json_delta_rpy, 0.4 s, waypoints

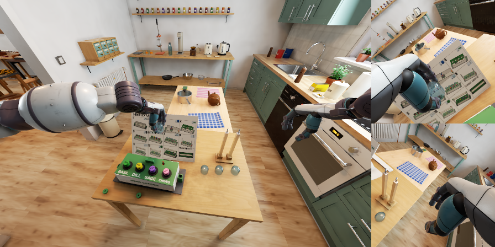R 596 -403 343, 0 0 -100, 98 18 0, 45, tips 21 25 153, 34 90 155, 9 91 155. L 621 209 289, 1 1 -100, -99 17 -1, 40, tips 21 -26 153, 34 -86 155, 9 -86 154. Base. Camera 161 10 714, 75 9 -65, 12 -99 0

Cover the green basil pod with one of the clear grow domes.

{"right": {"position": {"x": -0.2, "y": -0.2, "z": 0.3}, "rotation": {"roll": -0.2, "pitch": 0.0, "yaw": 0.1}, "thumb": {"thumb_x": -0.1, "thumb_y": 0.2, "thumb_z": 0.0}, "index": {"index_x": 0.5, "index_y": 0.6, "index_z": 0.0}, "middle": {"middle_x": 0.0, "middle_y": -0.1, "middle_z": 0.0}}, "left": {"position": {"x": -91.8, "y": 112.5, "z": -48.8}, "rotation": {"roll": -0.1, "pitch": 0.5, "yaw": -5.8}, "grip": 0.21, "thumb": {"thumb_x": 1.0, "thumb_y": -8.2, "thumb_z": -1.2}, "index": {"index_x": -0.6, "index_y": 5.9, "index_z": -1.1}, "middle": {"middle_x": -0.8, "middle_y": 2.7, "middle_z": -0.7}}}
